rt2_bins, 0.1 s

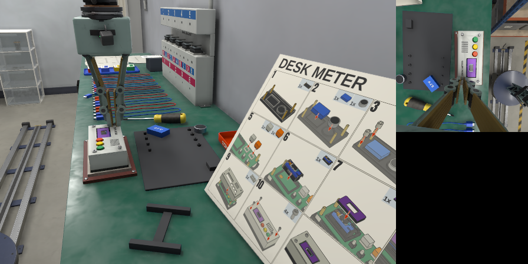R 659 317 79, 0 1 -100, -73 -68 0, 8. Base. Camera 1214 -178 346, -48 79 -40, 85 52 1

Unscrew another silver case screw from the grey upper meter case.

0 128 128 128 128 128 159 244 128 128 128
